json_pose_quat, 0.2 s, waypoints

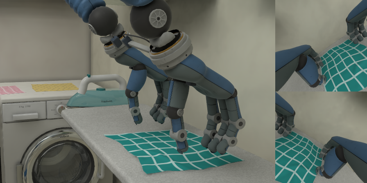R 787 -336 944, 0 1 -100, 100 -3 0, 46, tips 27 39 198, 37 111 200, 7 110 200, -22 112 194. L 793 -84 943, 0 1 -100, -100 4 1, 46, tips 26 -39 198, 37 -111 200, 7 -111 199, -22 -112 193. Camera 348 -928 1189, 42 89 -18, 90 -43 3
{"right": {"position": [0.787, -0.336, 0.944], "rotation": [0.002, -0.719, -0.695, -0.003], "gripper": 0.046, "thumb": [0.027, 0.039, 0.198], "index": [0.037, 0.111, 0.200], "middle": [0.007, 0.110, 0.200], "ring": [-0.022, 0.112, 0.194]}, "left": {"position": [0.793, -0.084, 0.943], "rotation": [0.001, -0.693, 0.721, 0.005], "gripper": 0.046, "thumb": [0.026, -0.039, 0.198], "index": [0.037, -0.111, 0.200], "middle": [0.007, -0.111, 0.199], "ring": [-0.022, -0.112, 0.193]}}

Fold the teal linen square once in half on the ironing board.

{"right": {"position": [0.787, -0.337, 0.944]}, "left": {"position": [0.794, -0.084, 0.942], "rotation": [0.000, -0.694, 0.720, 0.003], "thumb": [0.027, -0.039, 0.198]}}
